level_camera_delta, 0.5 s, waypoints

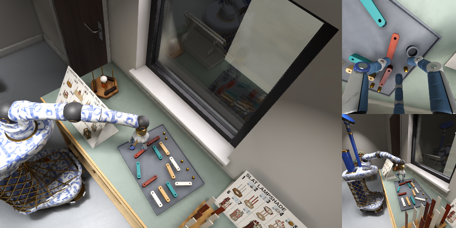R 14 1342 642, -1 100 1, -57 -1 82, 43, tips 0 -30 147, 26 15 146, -26 15 147. Base. Camera 1423, 13 83 54, 99 -15 0

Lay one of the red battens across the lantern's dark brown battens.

R507525475500478499499t500500500i500500500m500500500 B500500500
